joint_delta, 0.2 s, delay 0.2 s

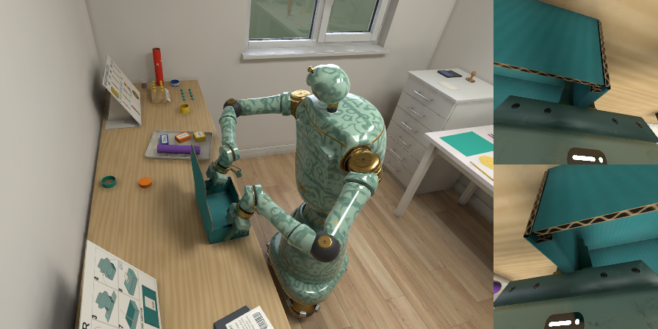R joints 91 30 -96 104 79 -91 108, 563 -105 23, 44 -1 -90, 1 100 -1, 10. L joints 74 38 -75 110 75 -100 99, 555 155 25, 45 -1 -89, 1 100 0, 9. Torso joints 242. Base. Camera 792 872 972, -30 -72 -62, -94 33 6

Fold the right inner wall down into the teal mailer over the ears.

R486505492519446511514516 L489499496499472509511517 T499 B500500500
